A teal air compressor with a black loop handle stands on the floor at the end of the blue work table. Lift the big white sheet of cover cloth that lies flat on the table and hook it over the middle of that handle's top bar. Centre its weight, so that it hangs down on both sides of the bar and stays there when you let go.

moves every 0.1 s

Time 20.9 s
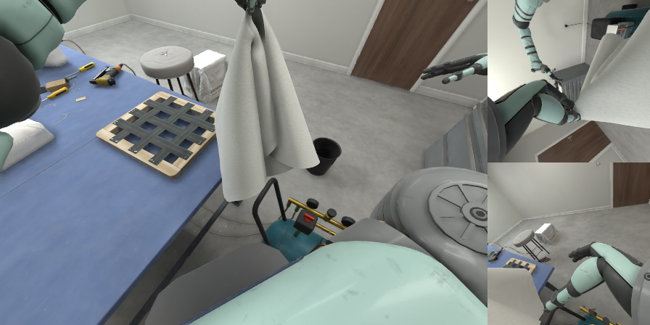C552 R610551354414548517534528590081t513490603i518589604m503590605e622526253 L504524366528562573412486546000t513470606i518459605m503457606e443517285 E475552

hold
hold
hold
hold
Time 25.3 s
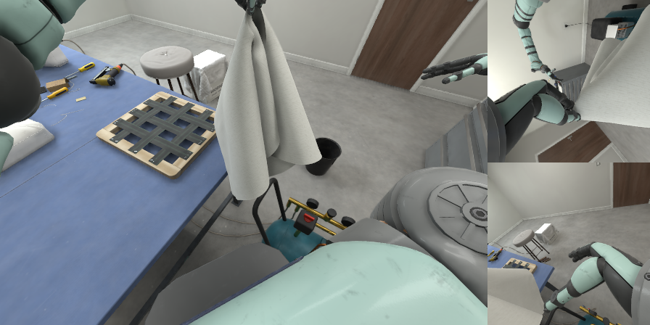C552 R610551354414548517534528590081t513490603i518589604m503590605e622526253 L504524366528562573412486546000t513470606i518459605m503457606e443517285 E475552

hold
hold
hold
hold
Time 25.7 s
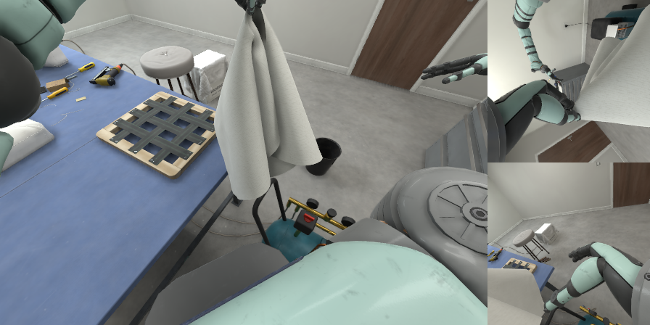C552 R610551354414548517534528590081t513490603i518589604m503590605e622526253 L504524366528562573412486546000t513470606i518459605m503457606e443517285 E475552

hold
hold
hold
hold
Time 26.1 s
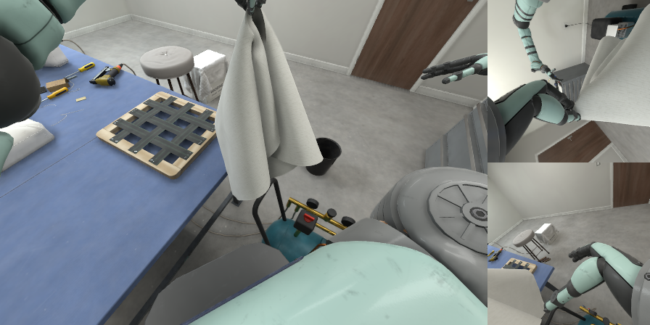C552 R610551354414548517534528590081t513490603i518589604m503590605e622526253 L504524366528562573412486546000t513470606i518459605m503457606e443517285 E475552

hold
hold
hold
hold
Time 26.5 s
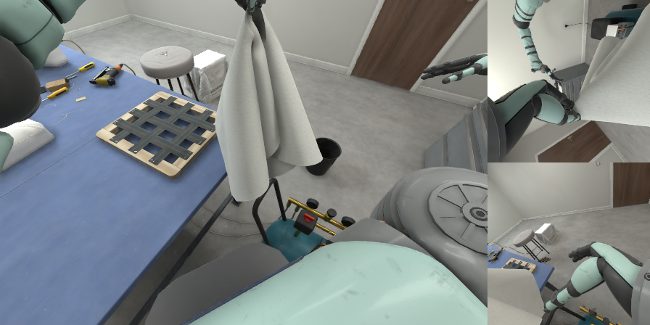C552 R610551354414548517534528590081t513490603i518589604m503590605e622526253 L504524366528562573412486546000t513470606i518459605m503457606e443517285 E475552

hold
hold
hold
hold
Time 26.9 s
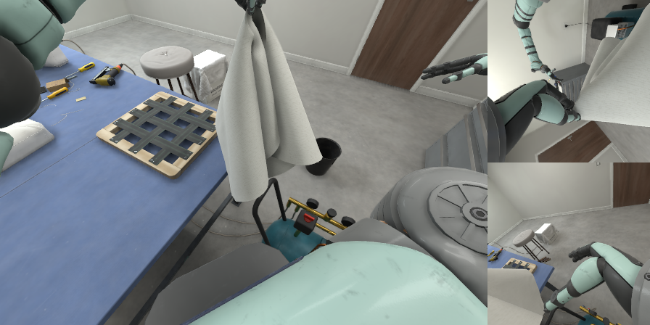C552 R610551354414548517534528590081t513490603i518589604m503590605e622526253 L504524366528562573412486546000t513470606i518459605m503457606e443517285 E475552

hold
hold
hold
hold
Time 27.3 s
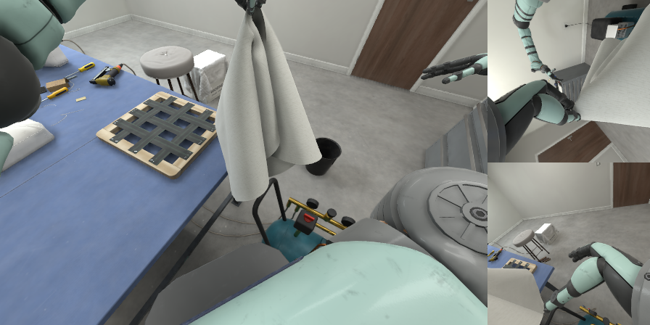C552 R610551354414548517534528590081t513490603i518589604m503590605e622526253 L504524366528562573412486546000t513470606i518459605m503457606e443517285 E475552

hold
hold
hold
hold
hold
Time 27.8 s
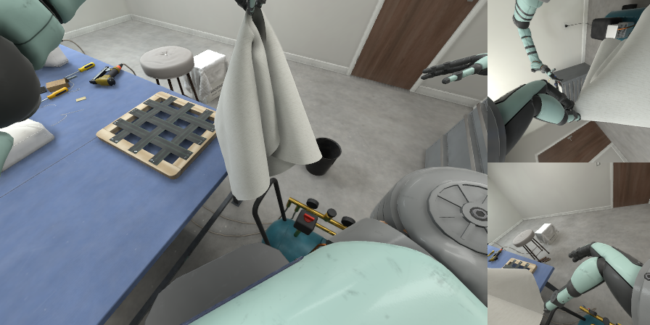C552 R610551354414548517534528590081t513490603i518589604m503590605e622526253 L504524366528562573412486546000t513470606i518459605m503457606e443517285 E475552

hold
hold
hold
hold
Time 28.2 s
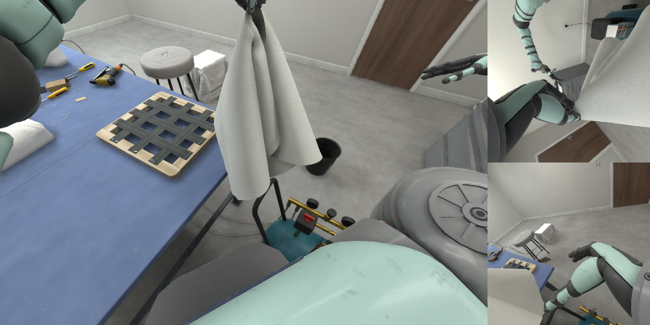C552 R610551354414548517534528590081t513490603i518589604m503590605e622526253 L504524366528562573412486546000t513470606i518459605m503457606e443517285 E475552

hold
hold
hold
hold
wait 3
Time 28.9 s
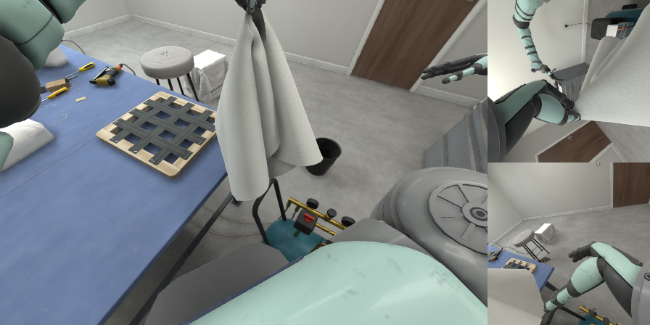C552 R610551354414548517534528590081t513490603i518589604m503590605e622526253 L504524366528562573412486546000t513470606i518459605m503457606e443517285 E475552

L501505496500497499500
L504515494500493498500
L507524492500491497500
L509529491499490496500
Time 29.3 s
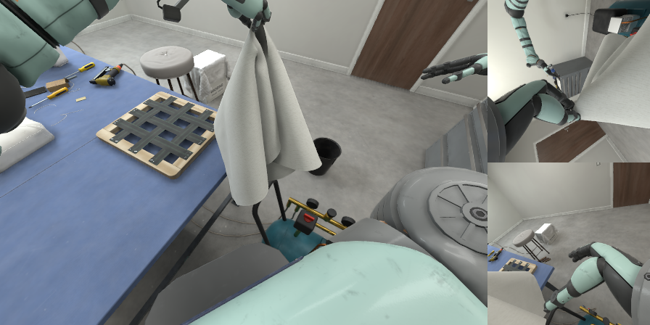C552 R610551354414548517534528590081t513490603i518589604m503590605e622526253 L506532365522561576407489536000t513470606i518459605m503457606e435521286 E475552

L511532490499491495500
L515532487499493495500
L521528484498495494500
L525523481498497494500e500516503
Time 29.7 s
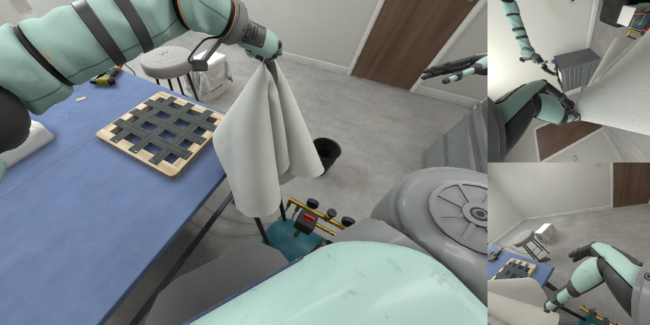C552 R610551354414548517534528590081t513490603i518589604m503590605e622526253 L514547360519561577404497527000t514470606i518459605m503457606e430528286 E475552

L528519479498498494500
L529517478498499494500
L529517478499499494500
L530518478499500495500
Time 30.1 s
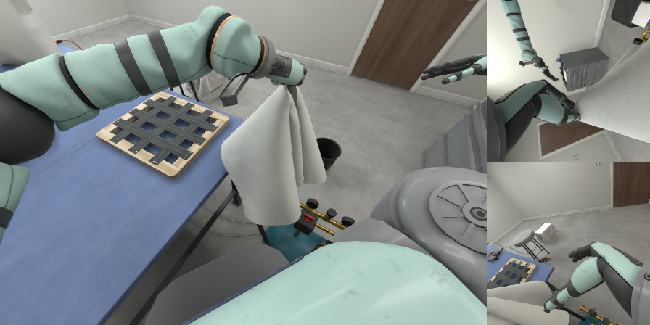C552 R610551354414548517534528590081t513490603i518589604m503590605e622526253 L528556351523561576403506525000t514470606i518459605m503457606e432533288 E475552

L529521478498501495500
L528524479498501495500
L526526481498501495500
L524529481498502495500
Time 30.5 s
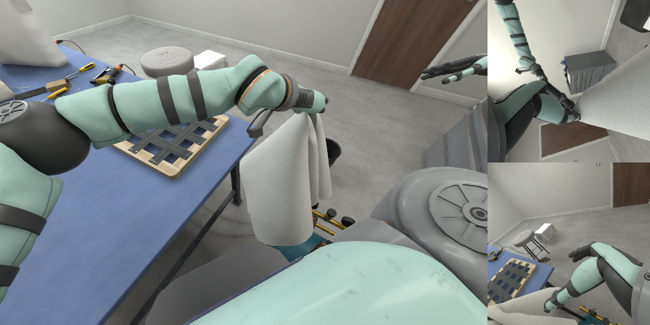C552 R610551354414548517534528590081t513490603i518589604m503590605e622526253 L540567343529562573404514526000t514470606i518459605m503457606e438540290 E475552

L522531483499503496500
L519533485499502497500e515522500
L514536488499501498500e513516499
L509538491500501499500e513519499
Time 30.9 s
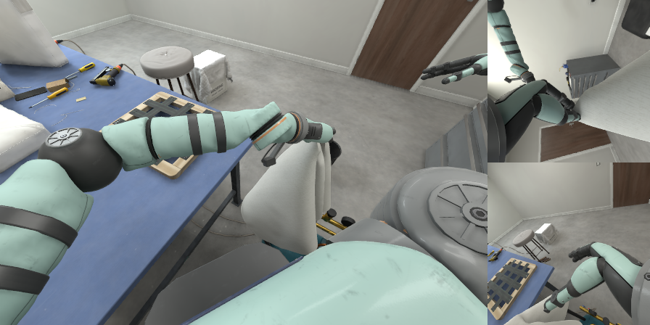C552 R610551354414548517534528590081t513490603i518589604m503590605e622526253 L549584338533561572406518528000t514470606i518459605m503457606e443551290 E475552

L505538494500501499500e509525497
L502539496e507532495
L500536497
L500532497
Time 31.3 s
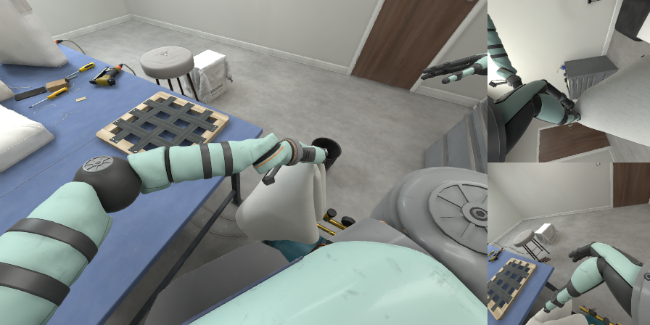C552 R610551354414548517534528590081t513490603i518589604m503590605e622526253 L550601337534561571406519529000t514470606i518459605m503457606e446563288 E475552

L500525498
L500517498
L500507497
hold
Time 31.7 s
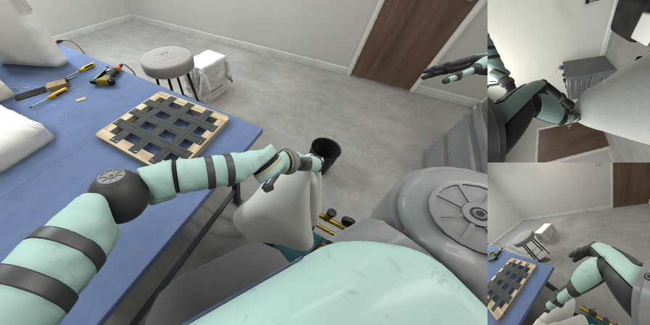C552 R610551354414548517534528590081t513490603i518589604m503590605e622526253 L551608337534561571406519529000t514470606i518459605m503457606e447570286 E475552

L499498498
hold
hold
hold
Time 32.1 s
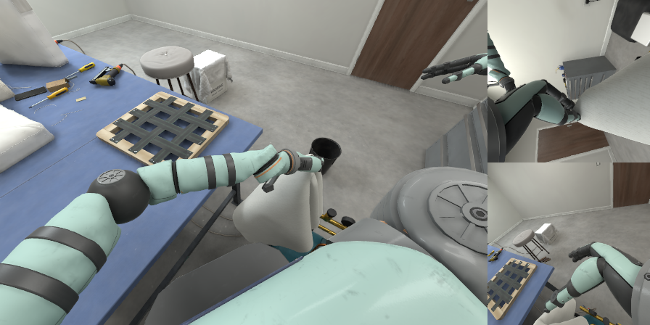C552 R610551354414548517534528590081t513490603i518589604m503590605e622526253 L551608337534561571406519529000t514470606i518459605m503457606e447570286 E475552

L499498499
L498498500500500499500
hold
hold
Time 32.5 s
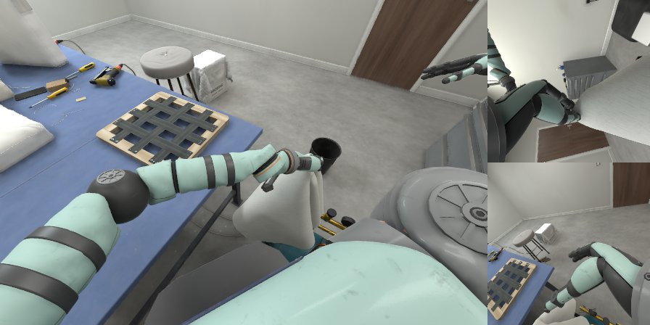C552 R610551354414548517534528590081t513490603i518589604m503590605e622526253 L550608337534561571406519529000t514470606i518459605m503457606e447570286 E475552

hold
hold
hold
hold
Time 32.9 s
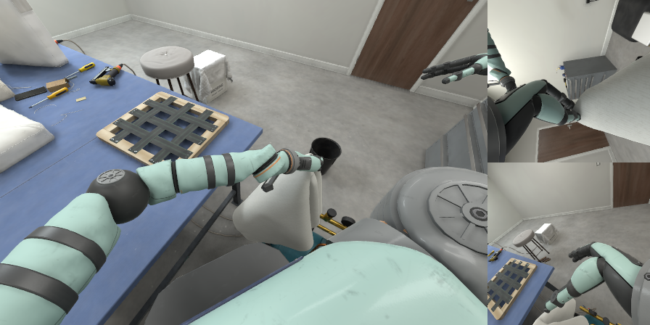C552 R610551354414548517534528590081t513490603i518589604m503590605e622526253 L550608337534561571406519529000t514470606i518459605m503457606e447570286 E475552

hold
hold
hold
hold
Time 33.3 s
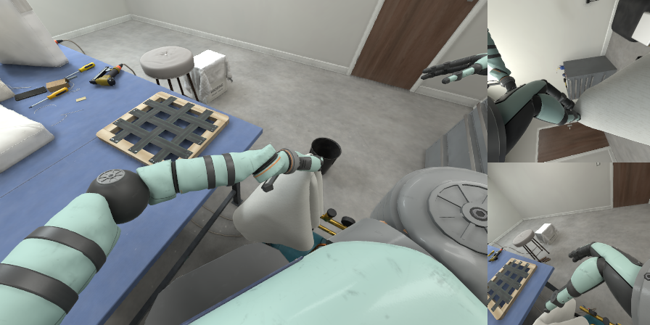C552 R610551354414548517534528590081t513490603i518589604m503590605e622526253 L550608337534561571406519529000t514470606i518459605m503457606e447570286 E475552

hold
hold
hold
hold
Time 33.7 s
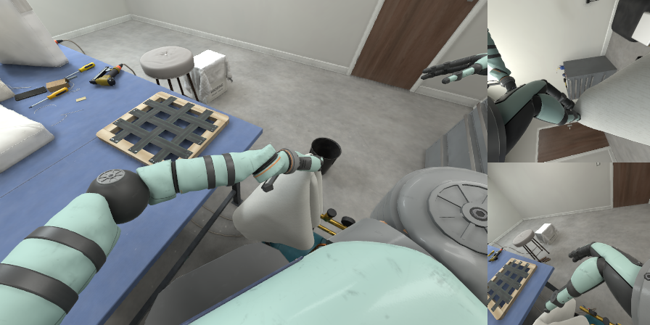C552 R610551354414548517534528590081t513490603i518589604m503590605e622526253 L550608337534561571406519529000t514470606i518459605m503457606e447570286 E475552

hold
hold
hold
hold
hold
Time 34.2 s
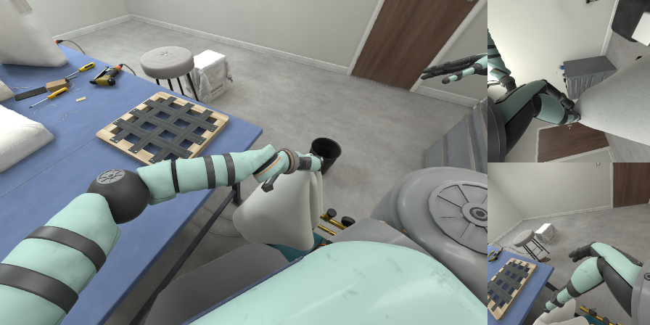C552 R610551354414548517534528590081t513490603i518589604m503590605e622526253 L550608337534561571406519529000t514470606i518459605m503457606e447570286 E475552

hold
hold
hold
hold
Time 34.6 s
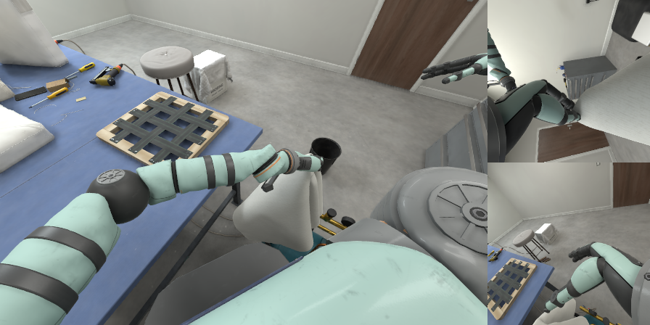C552 R610551354414548517534528590081t513490603i518589604m503590605e622526253 L550608337534561571406519529000t514470606i518459605m503457606e447570286 E475552

hold
hold
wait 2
Le503503499
L498497499e501505498
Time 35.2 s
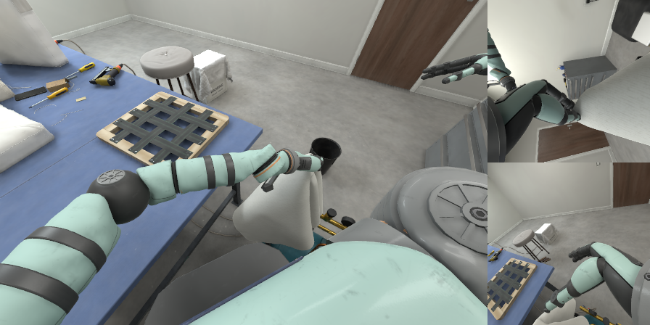C552 R610551354414548517534528590081t513490603i518589604m503590605e622526253 L550608337534561571406519529000t514470606i518459605m503457606e447571285 E475552

L491494503499501501500e496494502
L483492509499501502500e492478507
L476489513499501503500e490465510
L471488516499502504500e490457510
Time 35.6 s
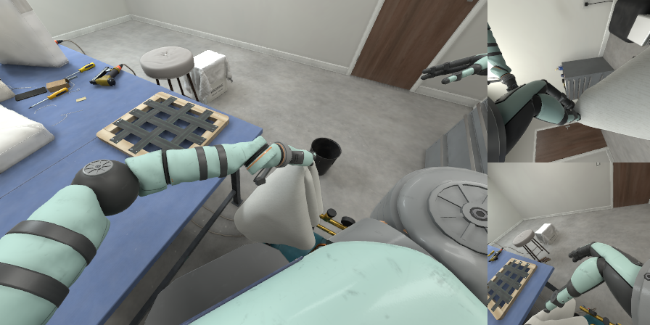C552 R610551354414548517534528590081t513490603i518589604m503590605e622526253 L544606341534563570406517530000t514470606i518459605m503457606e443563288 E475552

L470487518499501504500e489468506
L472486516498501504500e488489502
R499498498 L478488511e488501499
L485492507499501501500e492505498
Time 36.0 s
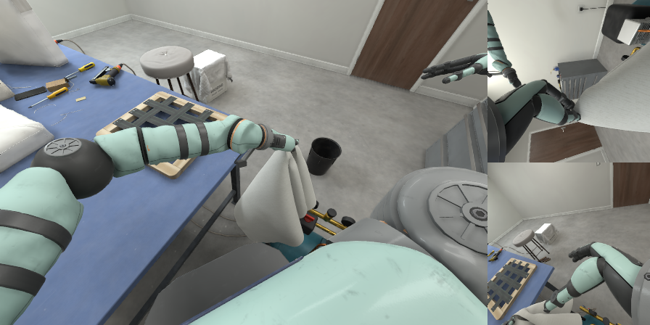C552 R610551354414548517534528590081t513490603i518589604m503590605e622526253 L532601348532566568406512532000t514470606i518459605m503457606e437555289 E475552

L492495502500501501500
hold
L500498498
hold
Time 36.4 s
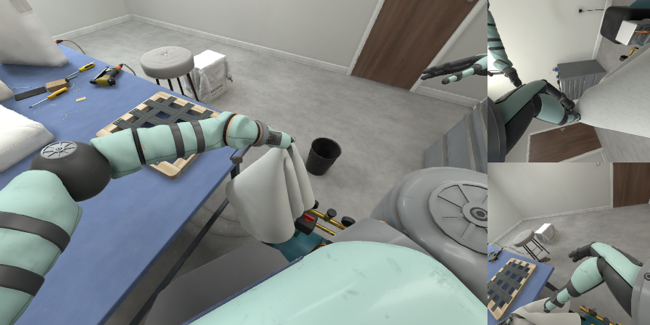C552 R610551354414548517534528590081t513490603i518589604m503590605e622526253 L531600349531567567406512532000t514470606i518459605m503457606e436556289 E475552

hold
L499499498
R499501498e500505501 L499501498e502501501
R499507498e500510501 L499506498e503504501
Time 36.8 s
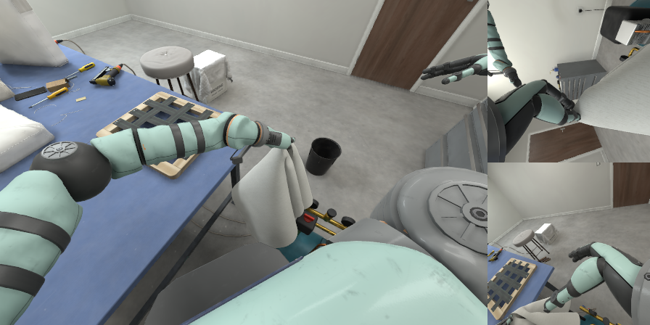C552 R610552354414548517534528590081t513490603i518589604m503590605e622526253 L531601349532567567406512532000t514470606i518459605m503457606e436556289 E475552

R499513499e500516501 L499512499e502510502
R499516500e500520502 L499516499e502514502
R499522500e500522503 L499521498e502518502
R498523500e499520503 L499521499e502518502
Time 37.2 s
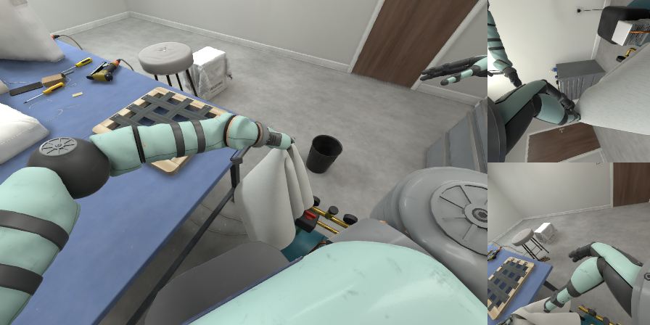C552 R610553353414548517534528590081t513490603i518589604m503590605e622527252 L531602349531567567406512532000t514470606i518459605m503457606e437555289 E475552

R497522501499500499500e499520504 L499520499e502518503
R498522501e499521505 L499519498e502517503
R498520500499500499500e499519504 L499516498500500500500e502514503
R498518500e499517504 L499515498e502513503
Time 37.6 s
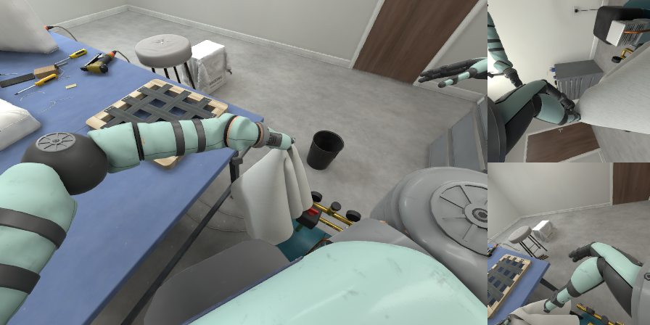C553 R610555353415549517534529589081t513490603i518589604m503590605e622526252 L532602347531567567406512532000t514470606i518459605m503457606e438553288 E475552

R498517501499500500500e499517505 L500515498e502513503
R498518501e498517505 L500515498e502513504
R498521501499500499500e498519505 L499517498e501513504
R497521502e498519506 L499517498e502513505
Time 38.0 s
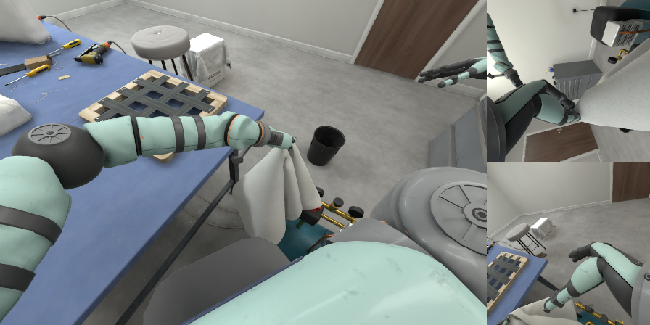C554 R611555352415550516535531589081t513490603i518589604m503590605e623525252 L533602345531567567406512532000t514470606i518459605m503457606e438550288 E475552

R497521502499500499500e498519506 L499517499e502512505
R497522502498500499500e498519507 L499518498e502512505
R498521502e498519507 L500516498e502511505
R498521502498500499500e498518507 L500516498e503511505
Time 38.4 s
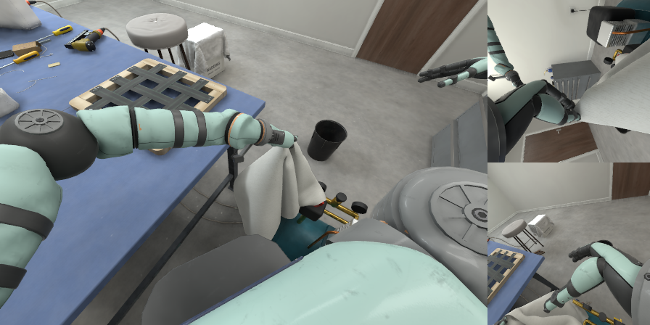C555 R611556351415551515535532588081t513490603i518589604m503590605e623525252 L534601342532567567406512532000t514470606i518459605m503457606e440547287 E475552

R497521502e498517508 L499517498499500500500e503511505
R497521503499500499500e497517508 L499516498e503510505
R497523503498500499500e497519509 L499517498e503511506
R497524504498500499500e497520509 L499518499e503511506
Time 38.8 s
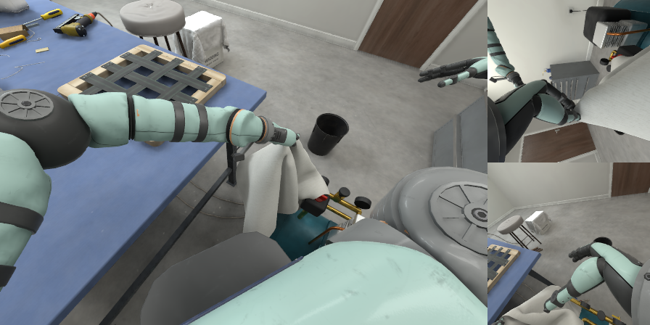C557 R612558349416553513535534587081t513490603i518589604m503590605e623522251 L536600339532568567406512532000t514470606i518459605m503457606e443541286 E475552

R497524504498500499500e497519510 L500517499e503511506
R497522503498500499500e496518509 L500515498e503510506
R498516502498500499500e496518507 L500510498501500500500e502506505
R498509500e498512505 L500505497e502504503
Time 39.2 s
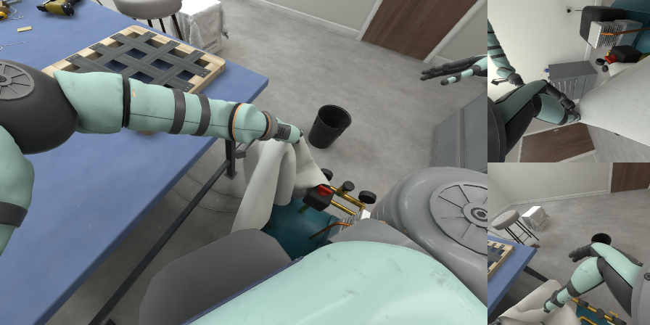C559 R613557346417555512536537586081t513490603i518589604m503590605e624520249 L538597334531567567406512533000t514470606i518459605m503457606e445534284 E475552

Le502502501
hold
hold
L499499498
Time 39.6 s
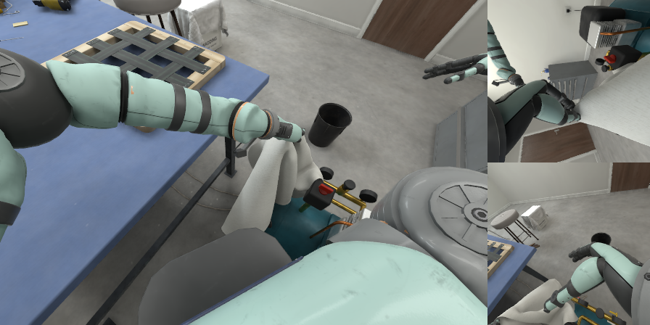C559 R614557346417555512536537586081t513490603i518589604m503590605e623520248 L539596333532567567406511533000t514470606i518459605m503457606e446533284 E475552

hold
hold
hold
hold
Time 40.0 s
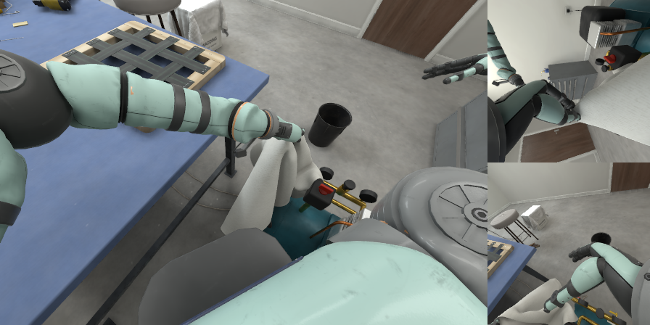C559 R614557346417555512536537586081t513490603i518589604m503590605e624520248 L539596333532567567406512533000t514470606i518459605m503457606e446533284 E475552

hold
hold
hold
hold
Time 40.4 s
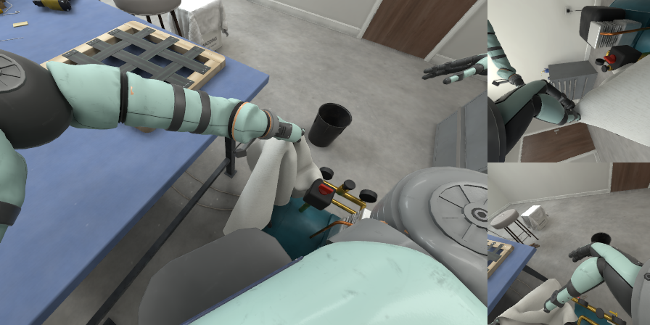C559 R614557346417555512536537586081t513490603i518589604m503590605e624520248 L539596333532567567406512533000t514470606i518459605m503457606e446533284 E475552

hold
hold
hold
hold
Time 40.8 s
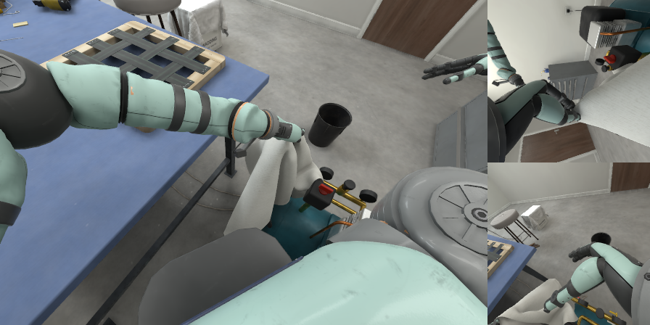C559 R614557346417555512536537586081t513490603i518589604m503590605e624520248 L539596333532567567406512533000t514470606i518459605m503457606e446533284 E475552

hold
hold
hold
hold
